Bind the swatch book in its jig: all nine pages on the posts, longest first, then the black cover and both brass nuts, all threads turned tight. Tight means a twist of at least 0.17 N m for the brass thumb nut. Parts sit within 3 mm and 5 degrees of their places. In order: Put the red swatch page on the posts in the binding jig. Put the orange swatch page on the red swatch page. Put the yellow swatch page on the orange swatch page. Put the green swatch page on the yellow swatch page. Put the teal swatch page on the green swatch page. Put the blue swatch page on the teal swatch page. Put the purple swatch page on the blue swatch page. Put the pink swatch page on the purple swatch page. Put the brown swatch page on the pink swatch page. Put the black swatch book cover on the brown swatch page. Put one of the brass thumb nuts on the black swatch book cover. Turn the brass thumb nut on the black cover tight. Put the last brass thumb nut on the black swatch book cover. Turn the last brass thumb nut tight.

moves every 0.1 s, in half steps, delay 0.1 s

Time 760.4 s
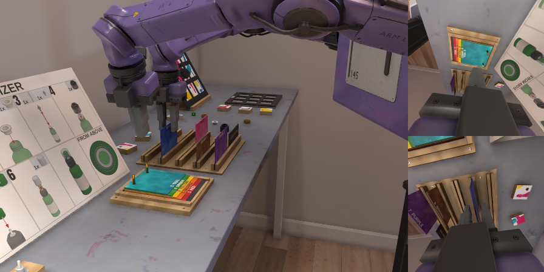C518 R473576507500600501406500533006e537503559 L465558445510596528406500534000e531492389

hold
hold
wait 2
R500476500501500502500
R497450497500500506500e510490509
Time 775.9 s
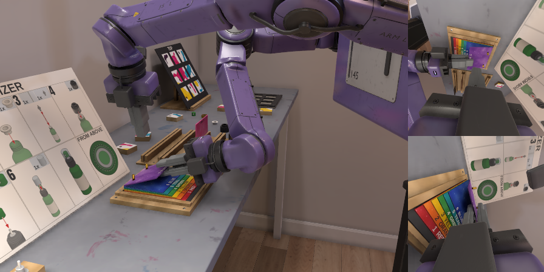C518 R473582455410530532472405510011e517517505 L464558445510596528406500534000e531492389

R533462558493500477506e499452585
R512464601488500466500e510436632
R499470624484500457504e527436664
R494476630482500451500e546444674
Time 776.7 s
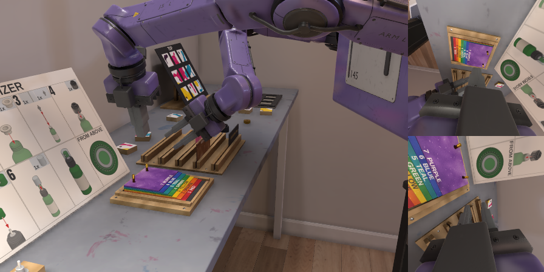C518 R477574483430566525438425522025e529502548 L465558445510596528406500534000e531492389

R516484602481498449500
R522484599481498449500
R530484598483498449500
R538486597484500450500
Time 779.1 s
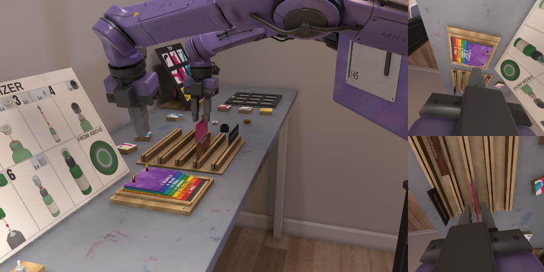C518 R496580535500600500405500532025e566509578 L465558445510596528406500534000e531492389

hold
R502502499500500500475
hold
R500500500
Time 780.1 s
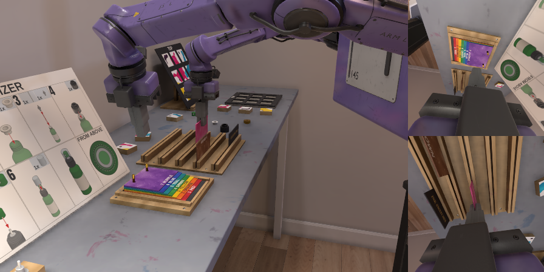C518 R496580535500600500405500533001e567508578 L465558445510596528406500534000e531492389

R462428444503500529500
R445442419504498542500e472488490
R438462402504498546500
R438478398503496549500
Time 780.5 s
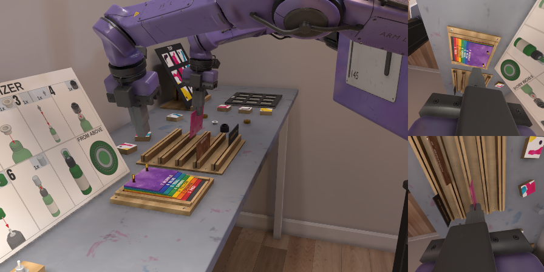C518 R490570527486599502407486533001e563506577 L465558445510596528406500534000e531492389

R441488399502496551500
R449494402503496553500
R453498403504494552500
R459500402508496551500
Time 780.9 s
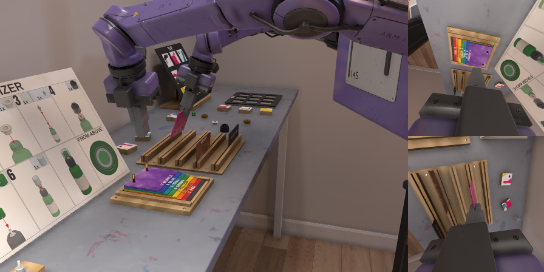C518 R481568511460591503413461530001e555504573 L465558445510596528406500534000e531492389

R464502402512496549500e423496450
R470506402515498548500
R476506402517500547500
R480508400519504546500
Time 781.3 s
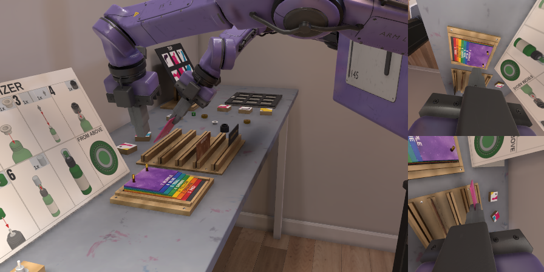C518 R475569496437577508426437525001e542503563 L465558445510596528406500534000e531492389

R484508398521508545500
R487510395523510545500e397522356
R490512392525512544500e407538344
R489512390522512543500e424550343
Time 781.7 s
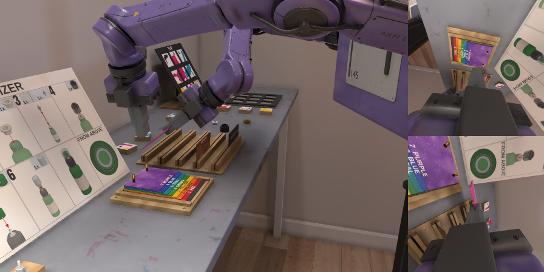C518 R472570481421559520445419519001e525505543 L465558445510596528406500534000e531492389

R489512390519510542500
R491512400516508534500
R493514414512506528500
R493514436508504518500
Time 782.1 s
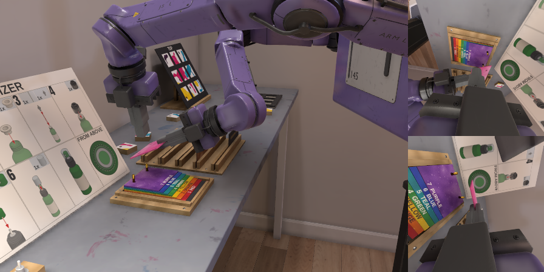C518 R471572464413538530464407512001e518513520 L465558445510596528406500534000e531492389

R494518455505502513500
R495518472e500524468
R496520486
R498518494
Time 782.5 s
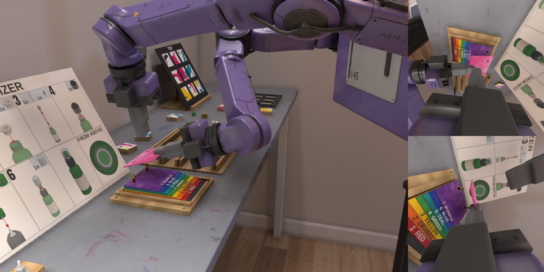C518 R469575456411531533471405510001e517517512 L465558445510596528406500534000e531492389

R499516498
R500514500
R500512500
hold
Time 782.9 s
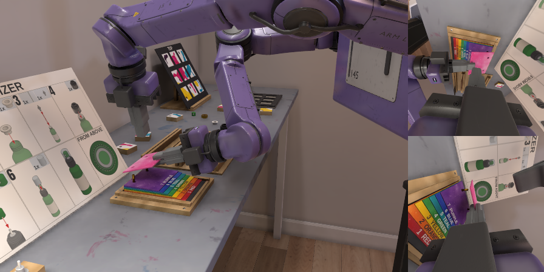C518 R469578456410531532471405510001e517519511 L465558445510596528406500534000e531492389

hold
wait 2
R502502499
R502506499
R502510499
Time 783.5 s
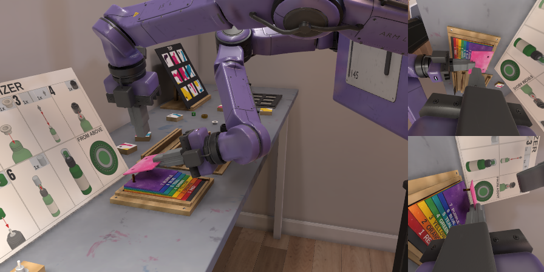C518 R469579456410531532471405510001e517519511 L465558445510596528406500534000e531492389

R500512500
R500512500
R500512500
R500514500
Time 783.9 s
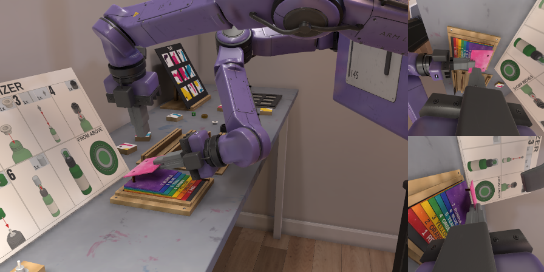C518 R469580456410531532471405510001e517520510 L465558445510596528406500534000e531492389

R500514500
R500512500
hold
hold
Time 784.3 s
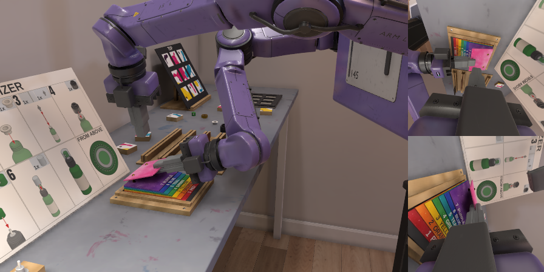C518 R469582456410531532471405510001e517521509 L465558445510596528406500534000e531492389

hold
R502500499500500500510
hold
hold
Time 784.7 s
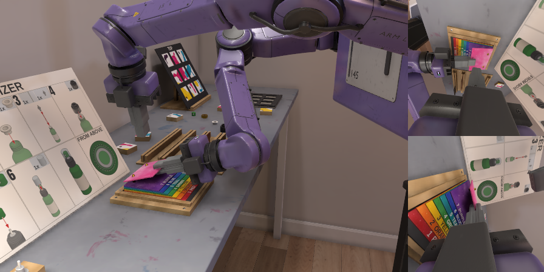C518 R469583456410531532471405510011e518521509 L465558445510596528406500534000e531492389

hold
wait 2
R520492492
R537484489499500498504e501506502
R543474504495500489500e500492530
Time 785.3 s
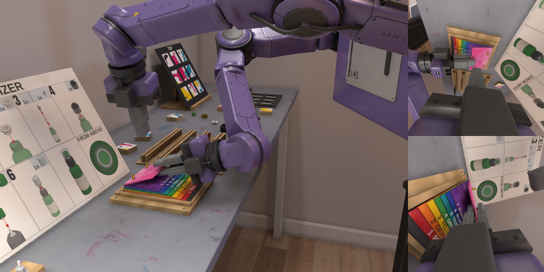C518 R472582455411531532471405510015e518521509 L464558445510596528406500534000e531492389

R533466527490500476506
R516466554487500464500
R505474569484500457504
R498480574483500455500e519450613
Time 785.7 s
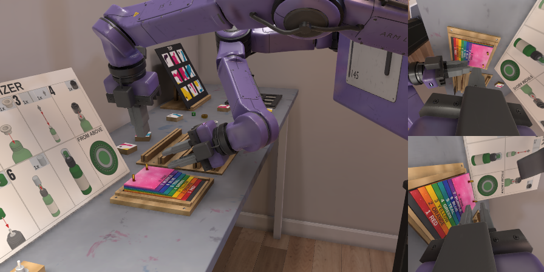C518 R476577461417546530456411515025e518515520 L465558445510595528406500534000e531492389

R498484572483500453500e530462615
R502486566483500453500e536472607
R506486562483500453500e539476599 Le500498500
R512488560483500453500e542478591
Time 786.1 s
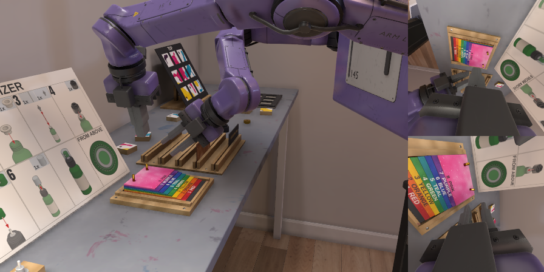C518 R476575472431569525435427523025e523510538 L465558445510596528406500534000e531492389

R517488558483500453500e544484579
R525488555483500453500e543486573 Le502500499
R530488550483500453500e545490566
R536486550483500453500e542492560 Le502492499
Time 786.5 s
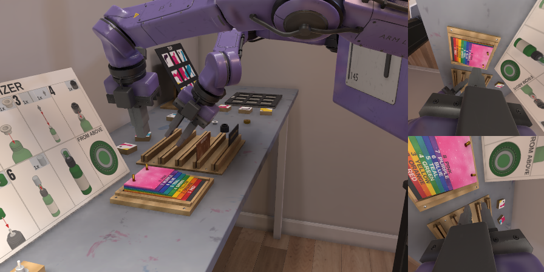C518 R479573481451586517419448529025e530507550 L464558445510596528406500534000e531492389

R542490550483500453500
R549490551482500451500
R556492551485500452500
R558492552483500453500
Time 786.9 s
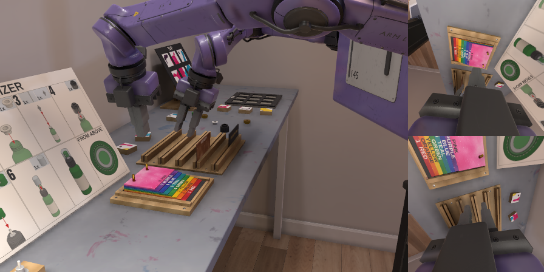C518 R486571489475596508409474532025e537506559 L465558445510596528406500534000e531492389

R560496551484500457500
R555502549487500464500
R544508544491500473500
R530518531495500483500
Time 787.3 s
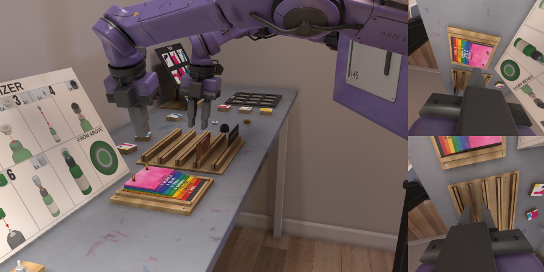C518 R495571497495600501406496533025e544506566 L465558445510596528406500534000e531492389

R516524517
R507522506
hold
hold
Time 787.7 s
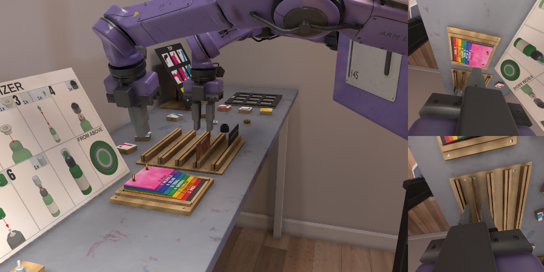C518 R497574499500600499406500533025e546508567 L465558445510596528406500534000e531492389

hold
R500500500
hold
R499510498
R499526498e497514499
R500544500e495522498
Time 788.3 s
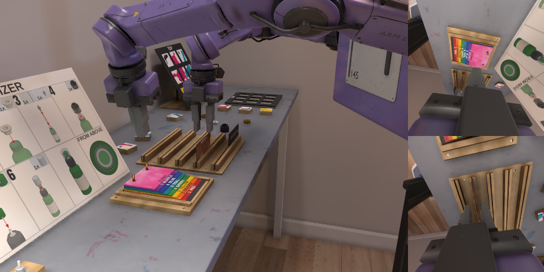C518 R497575499500600500406500533025e545508567 L465558445510596528406500534000e531492389

R500554500
R500546500
R500530500
hold
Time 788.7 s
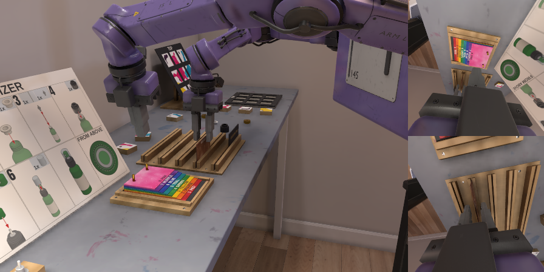C518 R497583499500600500406500533025e545511566 L465558445510596528406500534000e531492389

R502504499
R502500499500500500475
hold
R500500500
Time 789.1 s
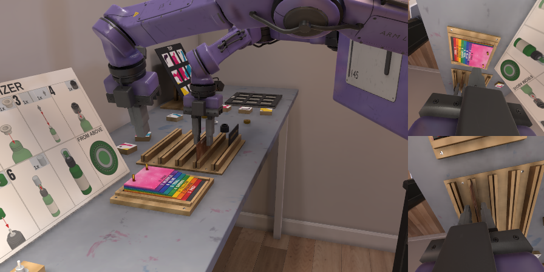C518 R497584499500600499406500533001e545511566 L465558445510596528406500534000e531492389

hold
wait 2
R500476500501500502500
R495452498502500504500
R480432489502500516500
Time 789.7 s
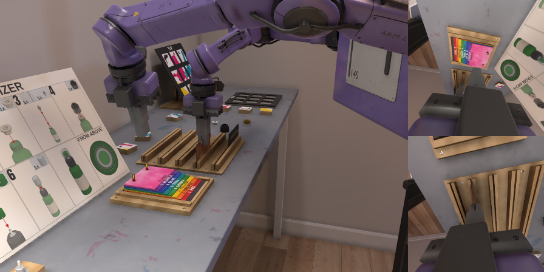C518 R497583499499600500406500533001e545510566 L465558445510596528406500534000e531492389

R461428475504500531500
R441438462503498544500e486484488
R434458451504498550500e476498480
R433474448502496551500
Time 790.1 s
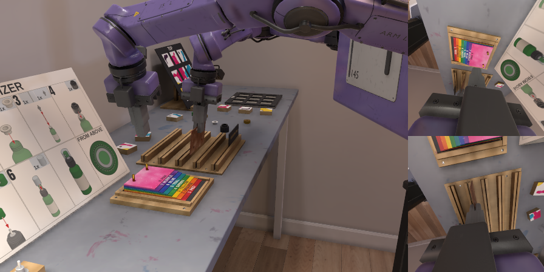C518 R491572495484599501407485533001e543507565 L465558445510596528406500534000e531492389

R437484448503496553500
R441490447504496552500
R447496446506496552500
R454500446511496552500
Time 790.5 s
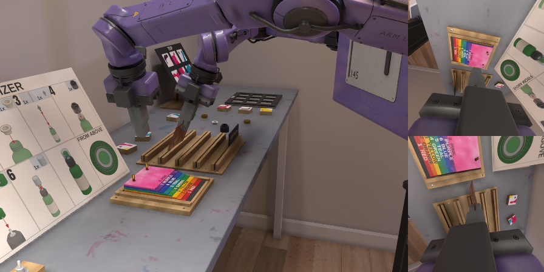C518 R481570487457590503414459531001e538508560 L465558445510596528406500534000e531492389

R459502443514498550500
R465506443518500549500e448520437 Le500500500
R470506443520504548500
R476508443524506546500
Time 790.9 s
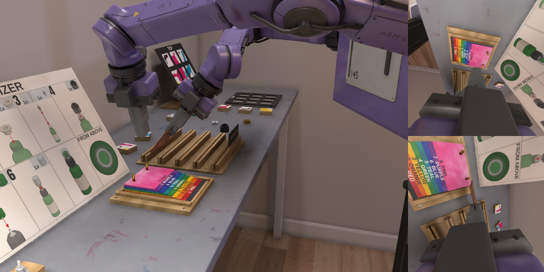C518 R474570479435575509428435525001e530511551 L465558445510596528406500534000e531492389

R479508439524510546500
R482510436525512546500
R483512433525512544500e455544380
R483512433521512541500e466548386
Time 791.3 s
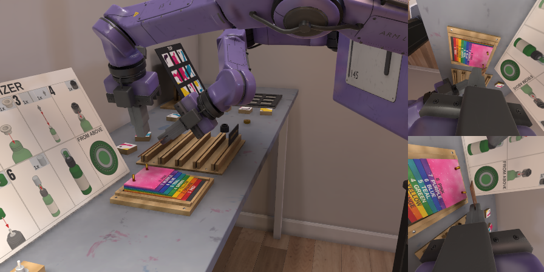C518 R471572469419555522448417519001e521515534 L465558445510596528406500534000e531492389

R485514437518510538500e478552394
R486516445513506531500e487546412
R489518457510504524500
R493520473
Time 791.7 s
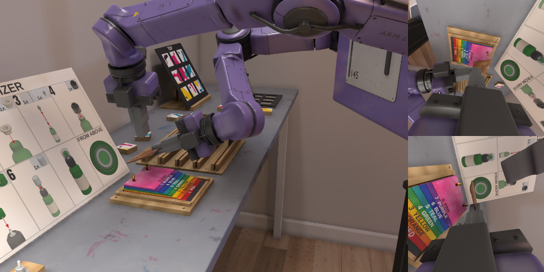C518 R468574459412536531467407512001e518523519 L465558445510596528406500534000e531492389

R496520484503500507500
R498518494
R499518498
R500516500
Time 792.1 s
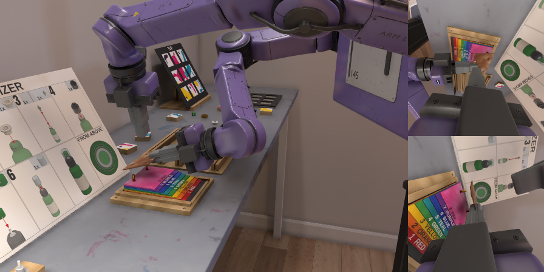C518 R467577457410531532471405511001e518525515 L465558445510596528406500534000e531492389

R500512500
R500508500
hold
hold
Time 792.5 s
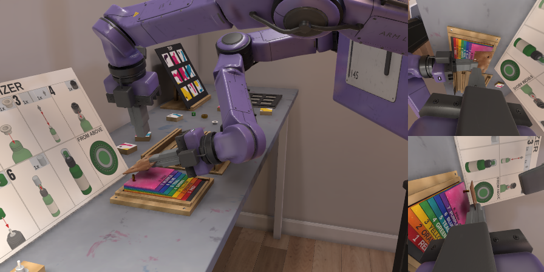C518 R467579457410531532471405511001e519525515 L465558445510596528406500534000e531492389

hold
hold
R502504499
R502508499
R502512499
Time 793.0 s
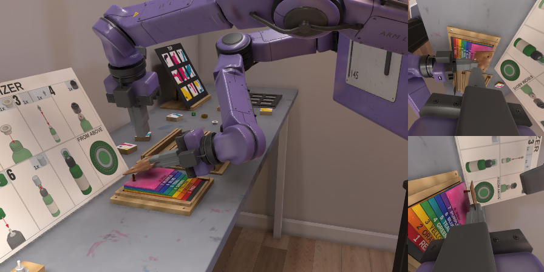C518 R467580457410531532471405511001e519526515 L465558445510596528406500534000e531492389

R500512500
R500514500
R500514500
R502514499
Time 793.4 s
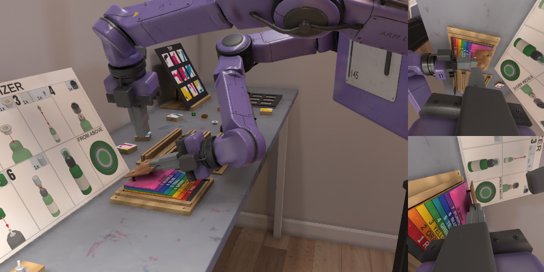C518 R467582457410531532471405511001e519526514 L465558445510596528406500534000e531492389

R502512499
hold
hold
hold
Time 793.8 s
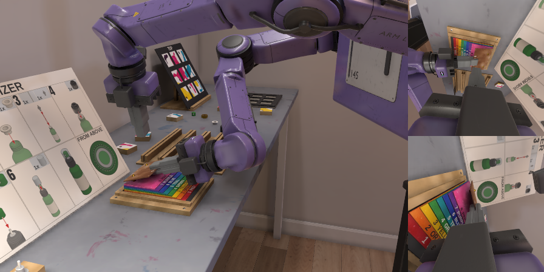C518 R467583457410531532471405511001e519527513 L465558445510596528406500534000e531492389

hold
R500500500500500500510
hold
hold
hold
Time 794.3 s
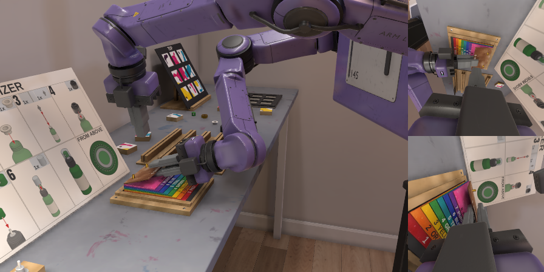C518 R467583457410531532471405511011e519527513 L465558445510596528406500534000e531492389

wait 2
R523492493
R543484493499500498505e504514509
R558474519496500486500e505502543
R556468557492500475505e508480588
